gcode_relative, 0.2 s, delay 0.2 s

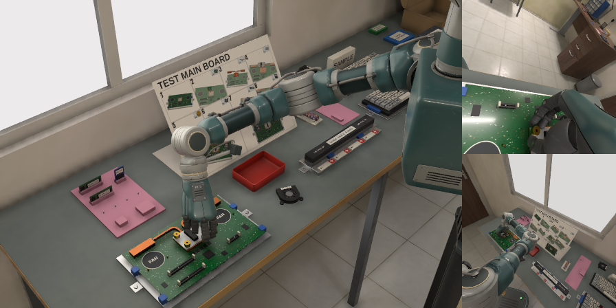R 510 111 852, 5 -8 -100, -49 87 -9, 17, tips 15 31 124, 24 63 125, 6 63 125, -10 40 66, -21 39 59. Base. Camera 189 949 1802, 23 -75 -63, -96 -29 0

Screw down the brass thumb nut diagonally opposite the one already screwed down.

G91 G1 X-0.3 Y0.1 Z1.0 A0.2 B0.2 C0.5 S17.5
